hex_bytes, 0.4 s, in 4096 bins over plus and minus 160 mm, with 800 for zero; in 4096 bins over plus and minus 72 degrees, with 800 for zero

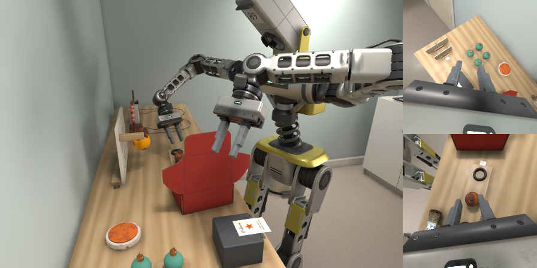R -116 464 1124, 37 80 -48, -79 0 -61, 37. L 50 254 554, -39 77 -51, -79 0 61, 36. Base. Camera 585, 0 36 93, 100 1 0

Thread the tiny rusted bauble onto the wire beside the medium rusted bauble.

7FA80385E7F880080BAAA800800800800800800AD1800800800
